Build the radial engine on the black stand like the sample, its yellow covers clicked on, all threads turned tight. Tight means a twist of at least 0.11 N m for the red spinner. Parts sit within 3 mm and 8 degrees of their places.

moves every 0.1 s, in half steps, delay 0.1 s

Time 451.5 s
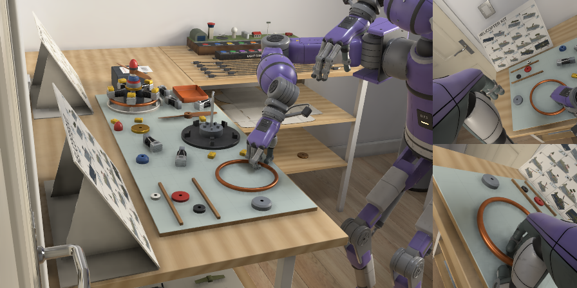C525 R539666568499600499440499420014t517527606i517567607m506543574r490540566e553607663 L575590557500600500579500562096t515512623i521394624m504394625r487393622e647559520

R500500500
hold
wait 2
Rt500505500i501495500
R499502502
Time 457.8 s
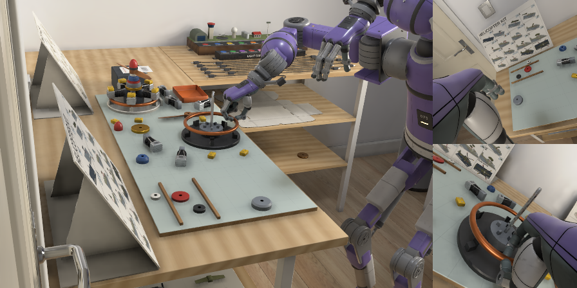C525 R520655623488599491407485466000t517537605i519555608m507545563r490543556e575600706 L575590557500600500579500562096t515512623i521394624m504394625r487393622e647559520

R501510498
R503512499502500501500
R503512499
R500512500
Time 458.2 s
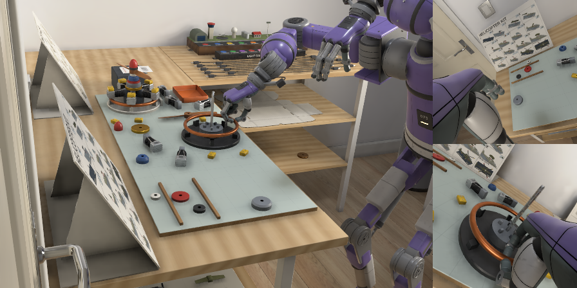C525 R520657622488599492407486466000t517537605i519555608m507545563r490543556e575601705 L575590557500600500579500562096t515512623i521394624m504394625r487393622e647559520

R500512500
R500512500
R500508500
hold
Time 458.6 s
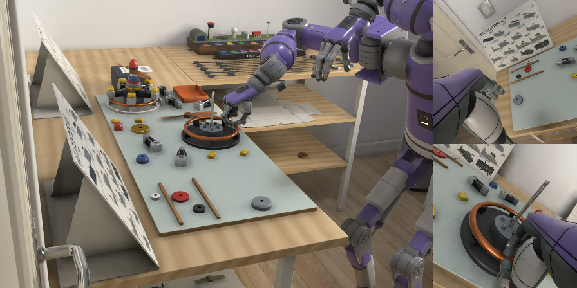C525 R520659622488599492407486466000t517537605i519555608m507545563r490543556e575601705 L575590557500600500579500562096t515512623i521394624m504394625r487393622e647559520

hold
hold
Rt502508497i502490494
R500498500t501500500i500499500
Rt500499500i500501500
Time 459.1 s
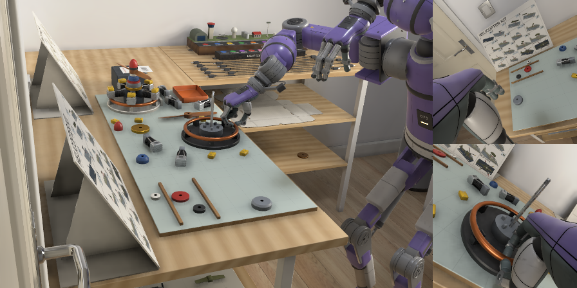C525 R520660622488599492407486466000t517536606i519555608m507545563r490543556e575601705 L575590557500600500579500562096t515512623i521394624m504394625r487393622e647559520

Rt500499499i500501499
Rt500498500i500502499
R500496500t500497501i500502499
R500482500t500491501i499510499m500499504r500499504
R498460499t500493501i499509500m500498507r500499505
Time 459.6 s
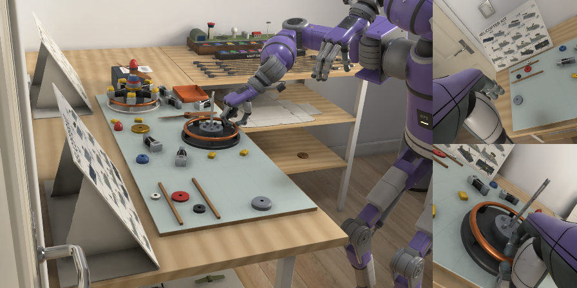C525 R520659622488599492407486466003t517533606i519558608m507545563r490543556e575601705 L575590557500600500579500562096t515512623i521394624m504394625r487393622e647559520

R496426495502496496500t500497500i499506500m500499509r500499505
R491396491507492492500t500501500r500499505
R489382487508488489500m500501504r500499505
R488378484509486487500m500501503r500499504
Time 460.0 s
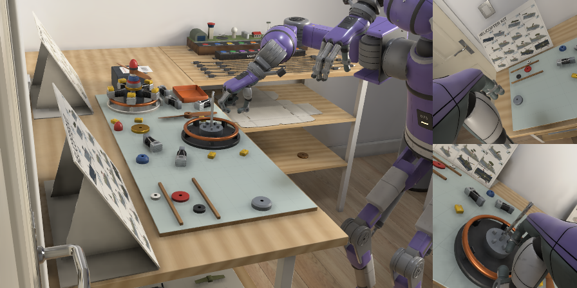C525 R519645622490599493408489464012t517527607i518566608m507543571r490541562e574600704 L575590557500600500579500562096t515512623i521394624m504394625r487393622e647559520

R490386485508486489500
R492398486508488490500
R492426489506492494500
R494454490e481484476
